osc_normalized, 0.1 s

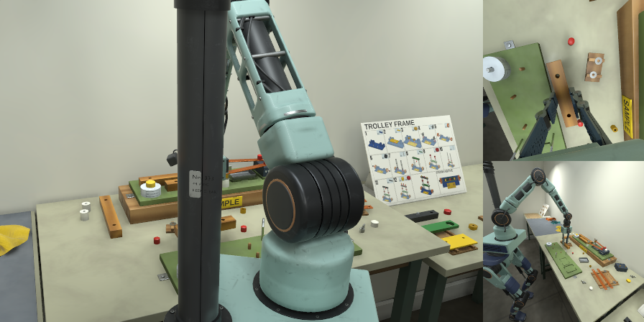R 470 237 66, 0 0 -100, 82 57 0, 29. Base. Camera -582 27 627, 93 11 -35, 14 -99 4

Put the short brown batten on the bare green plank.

[-0.076, -0.085, 0.066, 0.000, 0.000, 0.000, 0.70, 0.000, 0.000, 0.000]
